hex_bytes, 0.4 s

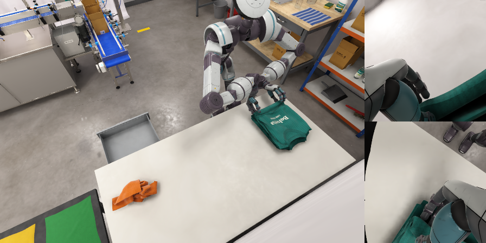R 510 1204 946, 40 40 -82, -17 92 36, 30, tips 21 30 153, 30 85 155, 6 76 152. L 708 1200 1045, 41 41 -81, -19 91 37, 30, tips 22 -34 153, 30 -85 154, 6 -83 155. Base. Camera 2094, -4 81 59, 100 5 0

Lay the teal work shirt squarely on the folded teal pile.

8017F97ED800800800B0E7FF80C80180080080080784380A8007F87F2800800800DE57FC7667E680080B7F57FE8167F2800800800
